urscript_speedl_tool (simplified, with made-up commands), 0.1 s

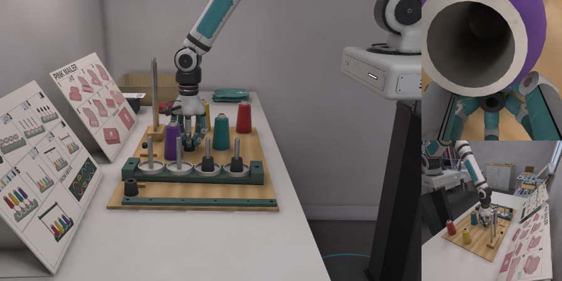R -64 429 1151, 0 100 0, 0 0 100, 27, tips 0 -20 148, 20 -6 147, 13 18 149, -13 18 148, -20 -7 148. Base. Camera 471, 0 35 94, 100 -1 0

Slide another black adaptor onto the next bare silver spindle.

speedl(in_tool([0.000, 0.000, 0.000, 0.00, 0.00, 0.00]), a=5)
rq_move(236)
set_thumb([0.000, 0.049, -0.018])
set_index([-0.030, 0.006, -0.033])
set_middle([-0.036, -0.051, -0.026])
set_ring([0.035, -0.046, -0.023])
set_little([0.053, 0.021, -0.022])
set_base([0.000, 0.000, 0.00])
